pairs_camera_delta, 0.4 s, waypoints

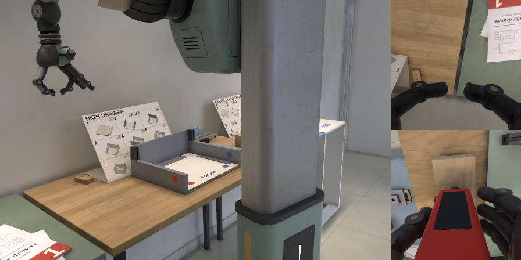R 329 -40 1657, 3 97 24, -66 20 -72, 51, tips 0 -36 145, 23 34 147, 0 33 147, -23 34 146. L -409 -105 985, 4 97 25, -62 22 -75, 16, tips 0 18 129, 23 -103 129, 0 -16 130, -23 -103 129. Base. Camera 521, -4 -97 -24

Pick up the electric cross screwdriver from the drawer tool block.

R: grip=-26 thumb thumb_x=+0 thumb_y=+8 thumb_z=+0 index index_x=+0 index_y=-8 index_z=+0 middle middle_x=+0 middle_y=-9 middle_z=+0 ring ring_x=+0 ring_y=-8 ring_z=+0 | L: position x=+0 y=+0 z=+0 rotation rx=+0.1 ry=+0.0 rz=+0.0 grip=+1 thumb thumb_x=+0 thumb_y=+1 thumb_z=+0 index index_x=+0 index_y=+0 index_z=+0 middle middle_x=+0 middle_y=+0 middle_z=+0 ring ring_x=+0 ring_y=+0 ring_z=+0 | base forward=+0 left=+0 turn_left=+0.0
